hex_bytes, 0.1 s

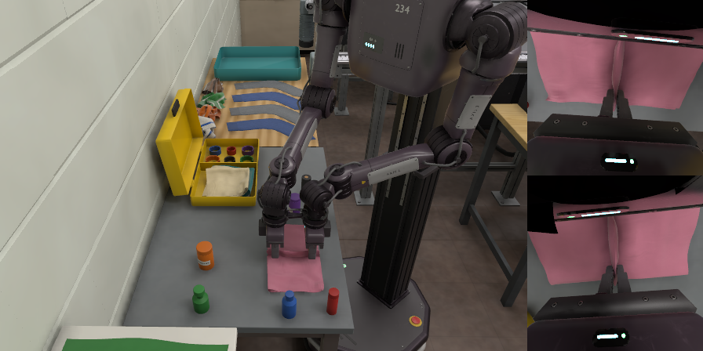R 19 887 850, 0 100 0, -3 0 -100, 7. L 124 889 846, 0 100 0, 3 0 100, 7. Base. Camera 905, -1 59 81, 100 2 0

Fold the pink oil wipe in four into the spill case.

7FF7FD787800800800F9580980378A800800800FB8800800800
